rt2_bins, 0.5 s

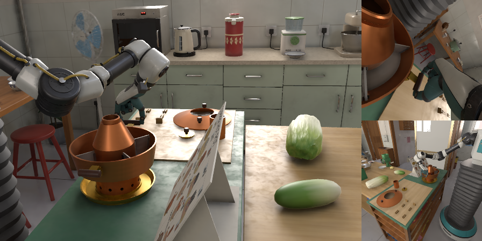R 399 -410 148, 20 6 -98, -34 94 -1, 34, tips 15 12 124, 15 77 125, 7 45 63, -10 42 56, -22 42 51. Base. Camera -470 -1127 567, 80 48 -36, 50 -86 -4

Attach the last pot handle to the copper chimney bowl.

0 128 131 127 128 128 132 206 128 128 128 128 128 128 128 128 128 128 129 127 128 128 128 128 128 128
